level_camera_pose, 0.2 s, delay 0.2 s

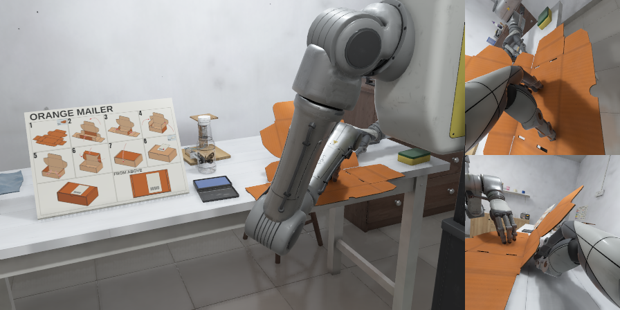R 385 490 1363, -46 70 -55, -84 -55 -1, 0, tips 18 46 133, 26 56 136, 6 53 135, -11 54 131. L 262 496 1164, -16 98 13, -58 2 -82, 93, tips 10 1 136, 24 -108 136, 6 -109 136, -11 -110 131. Base. Camera 1263, -1 32 95, 100 3 0
R596622591454570445416445499000t500500500i500500500m500500500r500500500 L566624541484598513442502418093t500500500i500500500m500500500r500500500 B500500500

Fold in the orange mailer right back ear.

Rt500499500i499498499m499501500 L565627541481598510443497418077t499494501i501505501m500502500
